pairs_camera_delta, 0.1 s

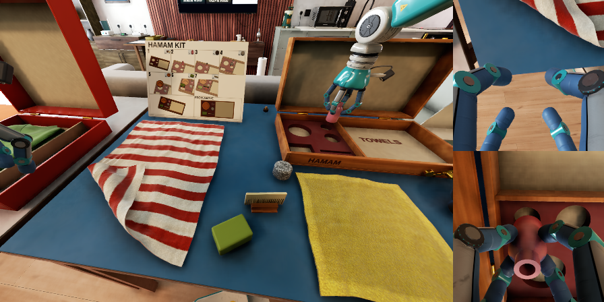R 366 -139 502, 1 74 67, -78 43 -46, 30, tips 0 -23 122, 21 0 123, 0 20 123, -21 0 123. L -313 32 202, 0 74 67, 85 -35 39, 46, tips 0 30 123, 30 0 123, 0 -29 123, -29 0 123. Base. Head -14 42. Camera 328, 0 -74 -67

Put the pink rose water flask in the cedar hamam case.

R: position x=-2 y=+14 z=+13 rotation rx=+0.1 ry=+0.0 rz=+0.0 grip=-15 thumb thumb_x=+0 thumb_y=+9 thumb_z=-4 index index_x=-14 index_y=-1 index_z=-6 middle middle_x=+0 middle_y=-12 middle_z=-6 ring ring_x=+14 ring_y=-1 ring_z=-6 | L: position x=+0 y=+0 z=+0 rotation rx=+0.0 ry=+0.1 rz=+0.0 grip=+1 thumb thumb_x=+0 thumb_y=+0 thumb_z=+0 index index_x=+0 index_y=+0 index_z=+0 middle middle_x=+0 middle_y=+0 middle_z=+0 ring ring_x=+0 ring_y=+0 ring_z=+0 | base forward=+0 left=+0 turn_left=+0.0
